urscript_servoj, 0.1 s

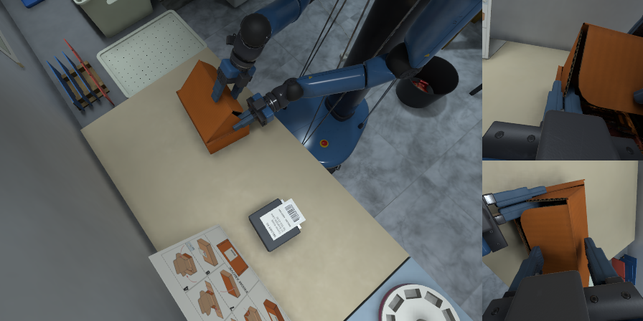R joints -31 14 100 -14 -89 -63, 557 4 933, 49 0 -87, 87 1 49, 63. L joints -29 -5 79 -102 -31 110, 566 77 859, 99 3 -13, 3 -100 3, 6. Torso joints 710. Base. Camera 703 442 1617, -12 -31 -94, -87 48 -5
servoj([-0.5372, 0.2469, 1.7473, -0.2523, -1.5460, -1.0939]) # right
rq_move(84) # right
servoj([-0.5000, -0.0841, 1.3808, -1.7888, -0.5359, 1.9245]) # left
rq_move(238) # left
set_torso([0.710])
set_base([0.000, 0.000, 0.0000])

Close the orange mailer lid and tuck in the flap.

servoj([-0.4887, 0.3404, 1.5974, -0.1777, -1.5791, -1.1278]) # right
rq_move(83) # right
servoj([-0.4994, -0.0822, 1.3795, -1.7881, -0.5362, 1.9240]) # left
rq_move(255) # left
set_base([0.000, 0.000, 0.0002])
